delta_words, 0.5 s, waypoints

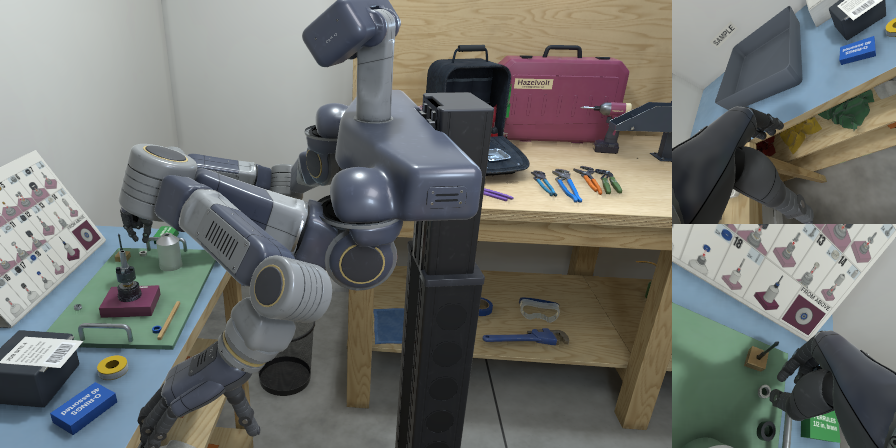R -511 635 1284, 0 100 0, -97 0 26, 4, tips 15 33 125, 16 60 125, 6 44 74, -10 40 66, -21 39 60. L -160 516 505, 0 100 0, 100 0 9, 96, tips 15 12 123, 21 -106 124, 4 -106 125, -13 -107 122, -28 -104 102. Base. Camera 699, 0 42 91, 100 -1 0

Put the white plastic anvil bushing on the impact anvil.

R right 1 down 32 tipaway 0 open 1t500500500i500501500m500500500r500500500l500500500 L right 0
